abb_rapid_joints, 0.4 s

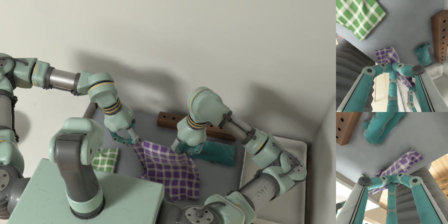R joints 64 36 -57 120 128 -128 -73, 422 -117 164, -1 22 -97, -96 -27 -5, 0, tips 0 -8 142, 7 0 142, -8 3 143. L joints 95 34 -101 119 -109 73 59, 421 53 161, 0 -31 -95, 100 -6 2, 0, tips 0 9 144, 2 -5 142, -8 -1 143. Torso joints 385. Camera -302 -239 1205, 63 15 -76, 24 -97 0
T_ROB_R: MoveAbsJ [63.7,35.6,-57.0,120.0,127.9,-128.0,-73.3], vmax, fine, tool0;
T_ROB_R: g_MoveTo 0.0;
T_ROB_R: Set_thumb [0.0,-8.5,142.2];
T_ROB_R: Set_index [6.6,0.0,141.7];
T_ROB_R: Set_middle [-8.0,3.3,142.6];
T_ROB_L: MoveAbsJ [95.4,34.2,-101.4,118.8,-108.8,73.4,59.5], vmax, fine, tool0;
T_ROB_L: g_MoveTo 0.0;
T_ROB_L: Set_thumb [0.0,9.3,143.8];
T_ROB_L: Set_index [2.1,-4.6,142.1];
T_ROB_L: Set_middle [-7.5,-1.2,143.2];
Set_torso [385.5];

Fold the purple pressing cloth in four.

T_ROB_R: MoveAbsJ [61.0,33.1,-54.9,113.2,124.9,-129.8,-78.6], vmax, fine, tool0;
T_ROB_R: g_MoveTo 13.6;
T_ROB_R: Set_thumb [0.0,6.8,132.9];
T_ROB_R: Set_index [-15.1,-8.9,124.6];
T_ROB_R: Set_middle [16.2,-8.8,123.9];
T_ROB_L: MoveAbsJ [93.9,32.8,-102.7,112.0,-107.4,71.7,54.2], vmax, fine, tool0;
T_ROB_L: g_MoveTo 18.8;
T_ROB_L: Set_thumb [0.0,-10.6,130.8];
T_ROB_L: Set_index [-18.9,11.0,122.8];
T_ROB_L: Set_middle [18.0,10.3,122.9];
Set_torso [386.5];
